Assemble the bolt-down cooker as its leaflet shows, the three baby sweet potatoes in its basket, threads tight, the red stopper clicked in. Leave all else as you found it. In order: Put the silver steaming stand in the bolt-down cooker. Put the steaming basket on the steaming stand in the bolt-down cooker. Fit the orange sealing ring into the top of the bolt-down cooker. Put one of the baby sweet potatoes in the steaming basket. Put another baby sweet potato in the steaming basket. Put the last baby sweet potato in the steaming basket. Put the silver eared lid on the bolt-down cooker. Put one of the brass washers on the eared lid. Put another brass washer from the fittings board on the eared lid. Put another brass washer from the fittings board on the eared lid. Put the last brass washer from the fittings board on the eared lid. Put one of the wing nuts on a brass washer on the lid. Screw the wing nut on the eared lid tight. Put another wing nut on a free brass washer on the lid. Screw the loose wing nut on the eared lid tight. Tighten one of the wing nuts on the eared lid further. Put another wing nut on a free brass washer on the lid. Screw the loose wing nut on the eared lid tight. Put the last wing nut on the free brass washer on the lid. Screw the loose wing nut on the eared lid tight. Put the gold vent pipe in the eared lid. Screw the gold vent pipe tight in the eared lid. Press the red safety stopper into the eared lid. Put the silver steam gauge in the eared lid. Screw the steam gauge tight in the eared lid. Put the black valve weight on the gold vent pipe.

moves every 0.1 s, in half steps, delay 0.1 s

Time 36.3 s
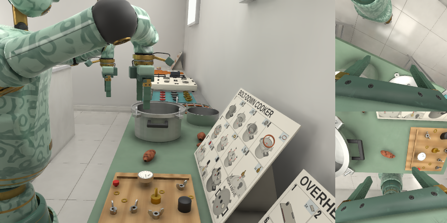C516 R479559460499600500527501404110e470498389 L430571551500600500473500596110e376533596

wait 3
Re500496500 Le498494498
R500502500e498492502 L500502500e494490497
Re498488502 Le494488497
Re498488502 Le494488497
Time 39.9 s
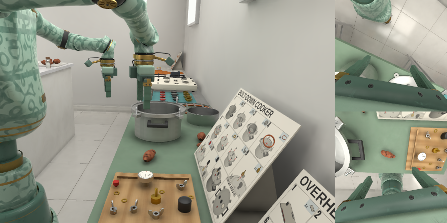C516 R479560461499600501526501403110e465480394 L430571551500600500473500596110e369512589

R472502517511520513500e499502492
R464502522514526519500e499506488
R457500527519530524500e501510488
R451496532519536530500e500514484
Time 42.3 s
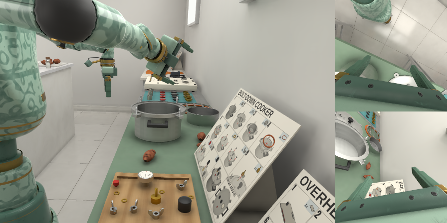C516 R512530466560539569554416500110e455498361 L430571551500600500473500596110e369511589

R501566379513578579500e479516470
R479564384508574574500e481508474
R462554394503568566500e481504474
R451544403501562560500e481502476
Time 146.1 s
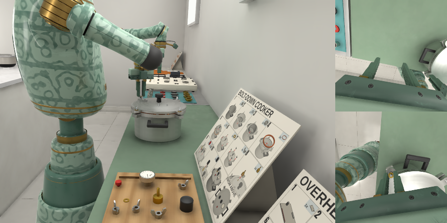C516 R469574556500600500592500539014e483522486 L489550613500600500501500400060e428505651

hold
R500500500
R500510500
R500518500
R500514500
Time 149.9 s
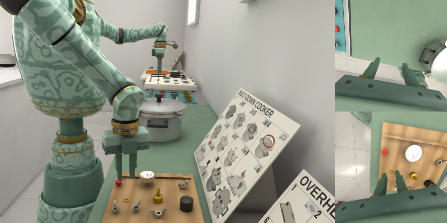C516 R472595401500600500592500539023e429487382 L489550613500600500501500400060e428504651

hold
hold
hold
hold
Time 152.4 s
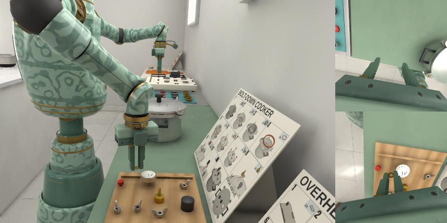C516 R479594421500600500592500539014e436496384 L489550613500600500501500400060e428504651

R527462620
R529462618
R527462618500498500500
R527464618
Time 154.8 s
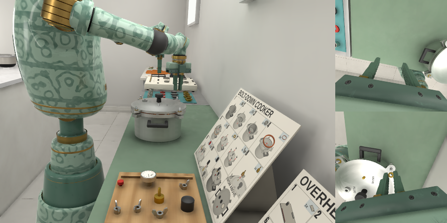C516 R513565557500600500592500539014e486508490 L489550613500600500501500400060e428505651

hold
R500522496
R499544494
R500542496
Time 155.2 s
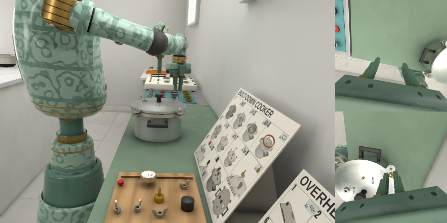C516 R513567557500600500592500539014e486510490 L489550613500600500501500400060e428505651

R500528498
hold
hold
R500500498
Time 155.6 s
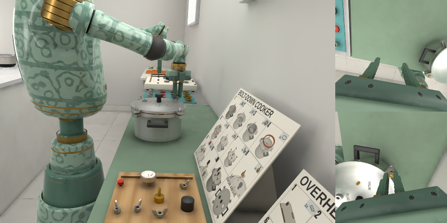C516 R513574556500600500592500539014e485513490 L489550613500600500501500400060e428505651

hold
hold
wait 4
R500508500
R500518500
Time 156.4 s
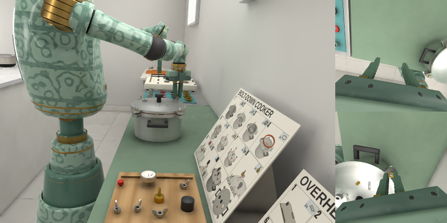C516 R513574556500600500592500539014e485513490 L489551613500600500501500400060e428505651

R498514498
R498504498500500498514
R500500500500500500510
hold
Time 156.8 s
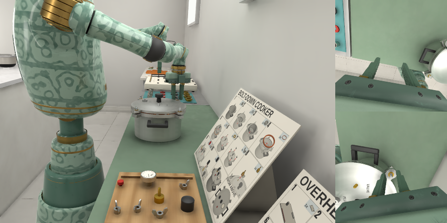C516 R513577556500600500592500539028e484514490 L489550613500600500501500400060e428505651

hold
hold
R498498498
hold
hold
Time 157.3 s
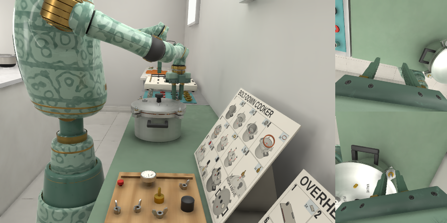C516 R513577556500600500592500539024e484514491 L489550613500600500501500400060e428505651

hold
R499466492
R500436478
R501450437
R501478397
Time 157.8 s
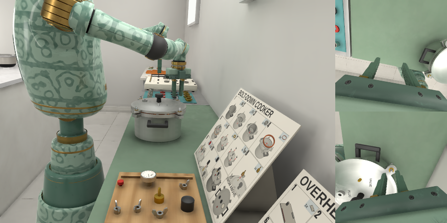C516 R513570554500600500592500539024e487512487 L489551613500600500501500400060e428505651

R502492377
R502498375
R502500375
R502500377e489506384
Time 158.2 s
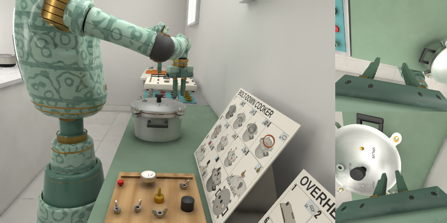C516 R513567530501600501592499539024e492512461 L489550613500600500501500400060e428505651

R500502375e479506388
R500506377e472504392
R501518381
R501530383
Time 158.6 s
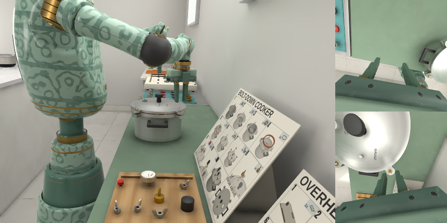C516 R513567503501600501592499539024e488514436 L489550613500600500501500400060e428505651

R503538383
R501538385
R501540385
R501540385500508500503
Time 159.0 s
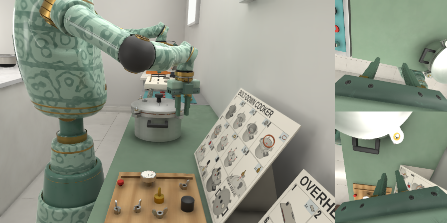C516 R513574481500600500592500539024e476516416 L489550613500600500501500400060e428505651

R503540385500532500500
R502540387500560500491
R501538385500582500500
R502538387500596500497
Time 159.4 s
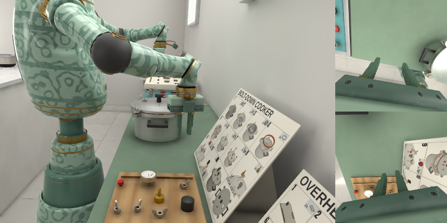C516 R514584452500600500599500515017e464514402 L489550613500600500501500400060e428505651

R503540385500602502500
R502538389500598500500
R502532405500584500500
R500522430500564500500
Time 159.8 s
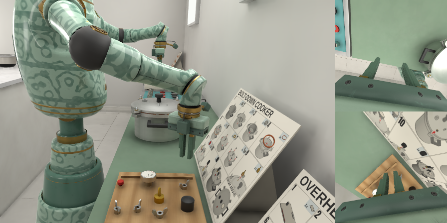C516 R514592427500600500583500444014e455512395 L489550613500600500501500400060e428505651

R500512464500534500500
R501502488500510500503
hold
R500498502500498498495
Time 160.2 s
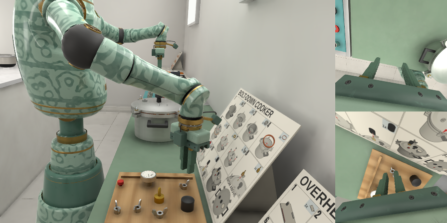C516 R514596417500600500562501422017e453511394 L489550613500600500501500400060e428505651

hold
R498500500500500500500
hold
hold
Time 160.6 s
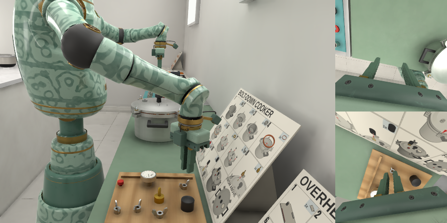C516 R514596417500600500562500422012e453511394 L489550613500600500501500400060e428505651

hold
hold
hold
R500500502
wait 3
R502520498500504500500
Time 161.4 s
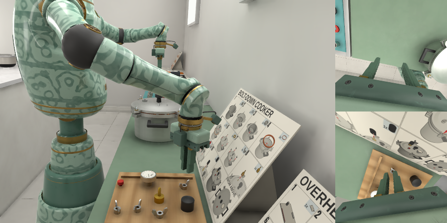C516 R514596417500600500562500422012e453511394 L489550613500600500501500400060e428505651

R504540498500510500500
R504544498
R502536500
R498522500
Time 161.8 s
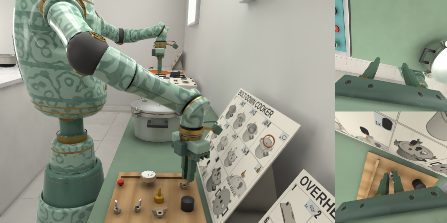C516 R515604417500600500559500419012e454515396 L489550613500600500501500400060e428505651

hold
hold
hold
R500498500500500500488
hold
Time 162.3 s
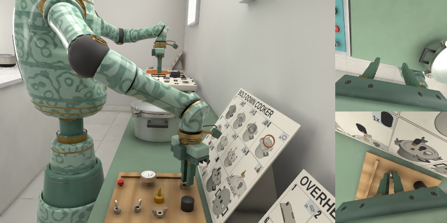C516 R515606417500600500559500419012e455517397 L489550613500600500501500400060e428505651

hold
hold
hold
hold
R498470522500488500500
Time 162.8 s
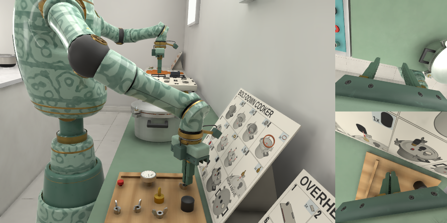C516 R515606417500600500559500419002e455517397 L489550613500600500501500400060e428505651

R497442549500470500500
R494440577498452500500
R493446603498440500500
R495448615500438500500
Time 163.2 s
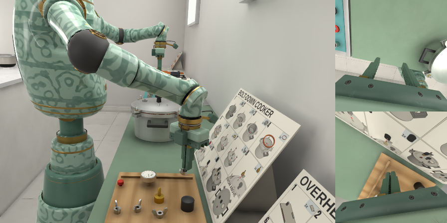C516 R514596427500600500575500433002e456514396 L489550613500600500501500400060e428505651

R495448617500448502500
R497448617500470502500
R499448615500488500500
R499448615
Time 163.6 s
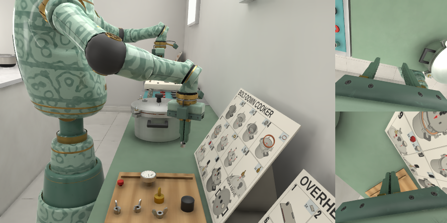C516 R514585452500600500593500464002e464516403 L489550613500600500501500400060e428505651

R498448613
R499448615
R499448615
R499450615
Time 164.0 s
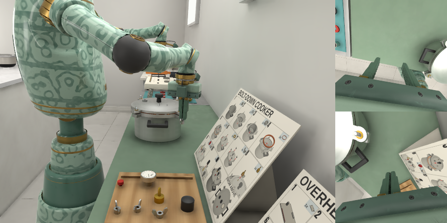C516 R514574478500600500594500466002e477515417 L489550613500600500501500400060e428505651

R498454611
R497466597
R498480575
R500490540
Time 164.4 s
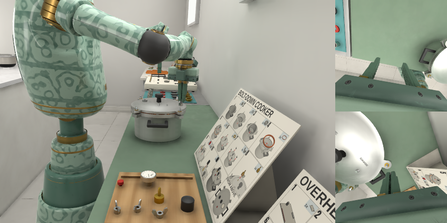C516 R514565502500600500594500466002e488511435 L489551613500600500501500400060e428505651

R499496512
hold
hold
R498520498
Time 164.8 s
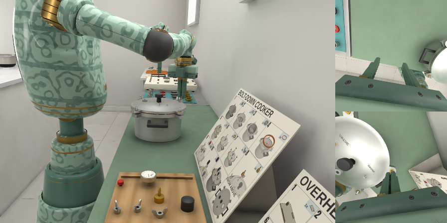C516 R514563507500600500594500465002e490510440 L489550613500600500501500400060e428505651

R498538496
R498534498
R500522498
hold
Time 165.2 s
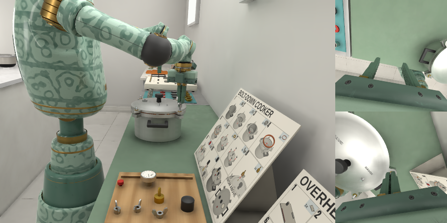C516 R514569507500600500594500466002e489514440 L489551613500600500501500400060e428505651

R500502500
hold
hold
R498504500
R498510500
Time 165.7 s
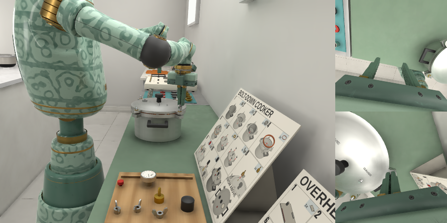C516 R514571507500600500594500466002e488515440 L489550613500600500501500400060e428505651

R500508500
R500504500500500500538
hold
hold
